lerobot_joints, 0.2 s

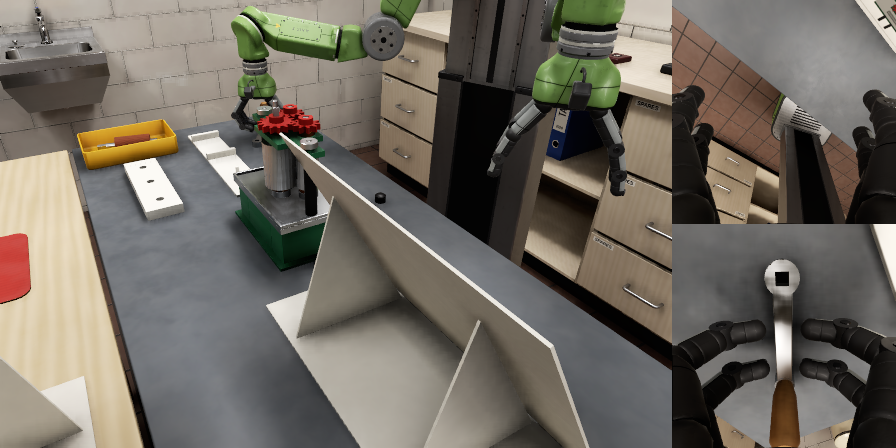R joints 52 -20 33 88 137 124 138, 276 -450 872, 0 0 -100, 59 -81 0, 25, tips 18 -21 131, 18 20 130, -18 20 130, -18 -20 130. L joints 20 -19 80 55 113 156 -159, 455 336 1060, 0 0 -100, 32 -95 0, 126, tips 18 74 147, 18 -74 147, -18 -74 147, -18 74 147. Torso joints 835. Base. Camera 1094 508 1345, -65 -56 -52, -65 76 -1
{"right_j1.pos": 52.3, "right_j2.pos": -20.3, "right_j3.pos": 32.5, "right_j4.pos": 87.6, "right_j5.pos": 136.6, "right_j6.pos": 124.3, "right_j7.pos": 138.3, "right_grip.pos": 20, "right_thumb_x.pos": 18.3, "right_thumb_y.pos": -20.6, "right_thumb_z.pos": 130.6, "right_index_x.pos": 18.4, "right_index_y.pos": 20.4, "right_index_z.pos": 130.2, "right_middle_x.pos": -18.4, "right_middle_y.pos": 20.4, "right_middle_z.pos": 130.2, "right_ring_x.pos": -18.4, "right_ring_y.pos": -20.3, "right_ring_z.pos": 130.1, "left_j1.pos": 20.4, "left_j2.pos": -19.5, "left_j3.pos": 80.1, "left_j4.pos": 55.0, "left_j5.pos": 113.3, "left_j6.pos": 155.7, "left_j7.pos": -158.5, "left_grip.pos": 100, "left_thumb_x.pos": 18.4, "left_thumb_y.pos": 74.0, "left_thumb_z.pos": 146.6, "left_index_x.pos": 18.4, "left_index_y.pos": -74.1, "left_index_z.pos": 146.5, "left_middle_x.pos": -18.4, "left_middle_y.pos": -74.1, "left_middle_z.pos": 146.5, "left_ring_x.pos": -18.4, "left_ring_y.pos": 74.1, "left_ring_z.pos": 146.5, "t1.pos": 835.3, "forward.pos": 0.0, "left.pos": 0.0, "turn_left.pos": 0.0}

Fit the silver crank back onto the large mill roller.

{"right_j1.pos": 52.3, "right_j2.pos": -19.1, "right_j3.pos": 29.4, "right_j4.pos": 86.6, "right_j5.pos": 139.6, "right_j6.pos": 119.1, "right_j7.pos": 141.3, "right_grip.pos": 20, "right_thumb_x.pos": 18.3, "right_thumb_y.pos": -20.7, "right_thumb_z.pos": 130.8, "right_index_x.pos": 18.4, "right_index_y.pos": 20.7, "right_index_z.pos": 130.4, "right_middle_x.pos": -18.4, "right_middle_y.pos": 20.6, "right_middle_z.pos": 130.3, "right_ring_x.pos": -18.4, "right_ring_y.pos": -20.5, "right_ring_z.pos": 130.3, "left_j1.pos": 20.4, "left_j2.pos": -19.5, "left_j3.pos": 80.1, "left_j4.pos": 55.0, "left_j5.pos": 113.3, "left_j6.pos": 155.7, "left_j7.pos": -158.5, "left_grip.pos": 100, "left_thumb_x.pos": 18.4, "left_thumb_y.pos": 74.0, "left_thumb_z.pos": 146.6, "left_index_x.pos": 18.4, "left_index_y.pos": -74.1, "left_index_z.pos": 146.5, "left_middle_x.pos": -18.4, "left_middle_y.pos": -74.1, "left_middle_z.pos": 146.5, "left_ring_x.pos": -18.4, "left_ring_y.pos": 74.1, "left_ring_z.pos": 146.5, "t1.pos": 835.3, "forward.pos": 0.0, "left.pos": 0.0, "turn_left.pos": 0.0}
